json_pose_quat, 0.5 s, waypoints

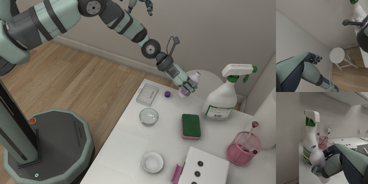R 667 -328 877, 67 -9 -74, -1 -99 11, 35, tips 13 15 104, 17 62 105, 3 63 105, -11 61 102. L 561 -39 1016, 0 0 -100, -100 0 0, 81, tips 13 10 103, 18 -89 104, 3 -89 105, -11 -90 102. Camera 274 -786 1497, 23 60 -77, 94 -34 2
{"right": {"position": [0.667, -0.328, 0.877], "rotation": [0.054, 0.933, 0.014, 0.356], "gripper": 0.035, "thumb": [0.013, 0.015, 0.104], "index": [0.017, 0.062, 0.105], "middle": [0.003, 0.063, 0.105], "ring": [-0.011, 0.061, 0.102]}, "left": {"position": [0.561, -0.039, 1.016], "rotation": [0.000, -0.707, 0.707, 0.002], "gripper": 0.081, "thumb": [0.013, 0.010, 0.103], "index": [0.018, -0.089, 0.104], "middle": [0.003, -0.089, 0.105], "ring": [-0.011, -0.090, 0.102]}}

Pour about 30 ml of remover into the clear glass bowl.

{"right": {"position": [0.652, -0.332, 0.886], "rotation": [0.050, 0.941, 0.036, 0.332], "gripper": 0.021, "thumb": [0.013, 0.037, 0.099], "index": [0.017, 0.050, 0.102], "middle": [0.003, 0.056, 0.103], "ring": [-0.010, 0.058, 0.101]}, "left": {"position": [0.561, -0.038, 1.016], "rotation": [0.000, -0.707, 0.707, 0.001]}}
